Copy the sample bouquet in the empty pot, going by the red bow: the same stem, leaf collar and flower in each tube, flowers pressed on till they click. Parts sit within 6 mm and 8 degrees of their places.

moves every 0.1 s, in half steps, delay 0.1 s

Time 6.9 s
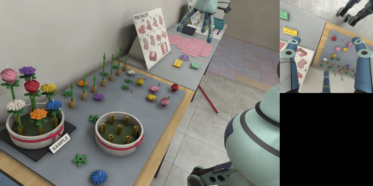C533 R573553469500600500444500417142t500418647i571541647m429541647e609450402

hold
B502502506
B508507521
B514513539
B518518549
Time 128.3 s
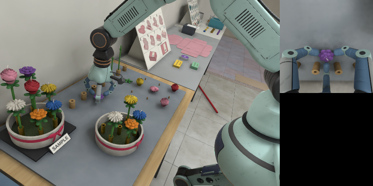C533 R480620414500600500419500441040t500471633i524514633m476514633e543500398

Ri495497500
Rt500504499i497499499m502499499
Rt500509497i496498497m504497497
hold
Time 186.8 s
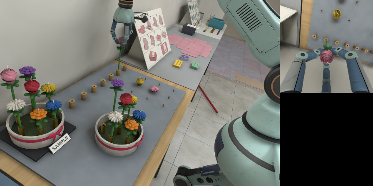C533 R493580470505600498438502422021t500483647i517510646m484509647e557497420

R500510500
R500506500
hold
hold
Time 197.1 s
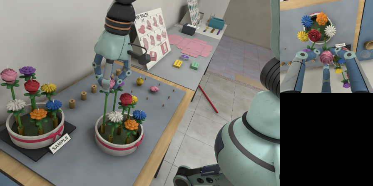C533 R493573365496600497411495455021t500482646i516508647m483509646e571469376

R501512497
R499510498
R500510500
R500510500
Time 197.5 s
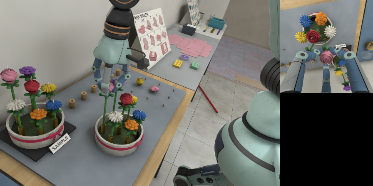C533 R493575365496600497411496455021t500482646i516508647m483509646e570469376

R500510500
R500512500
hold
hold
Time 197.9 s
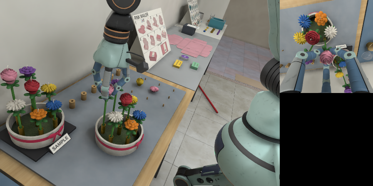C533 R493578365496600497411496455021t500482646i516508647m483509646e569470376

Rt500504499i493496497m505497498
Rt500502499i497498498m502499499
Rt500499500i501500500m499500500
Rt500498500i502501500m498501500
R500502500t500496500i504502500m496502500
Rt500490500i508505500m492505500
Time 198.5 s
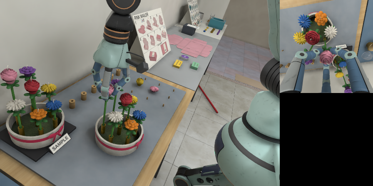C533 R493578365496600497411496455025t500480647i518510647m481510646e569470376

Rm494504500
Rt500494500
Ri502502500
hold
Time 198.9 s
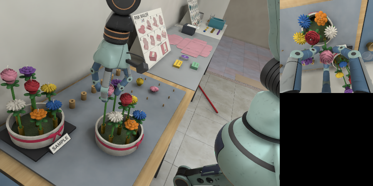C533 R493578365496600497411495455041t500471647i525514647m475514646e569470376

hold
hold
hold
hold
R500480500
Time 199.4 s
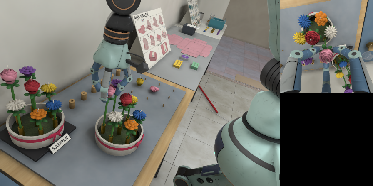C533 R493578365496600497411495455041t500471647i525514647m475514646e569470376

R500460500t500494500i505503500m495503500
R502448504t500483500i515508500m485509500
R507442510i514508500m486508500
R521444527502500499500
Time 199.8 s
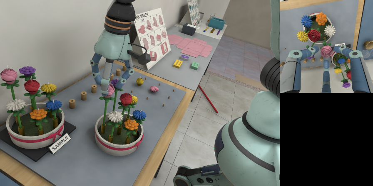C533 R494569365496600497411495455059t500461647i532519647m468519647e574467377

R536450547
R549460562501500497500
R559468573
R562474578503500496500
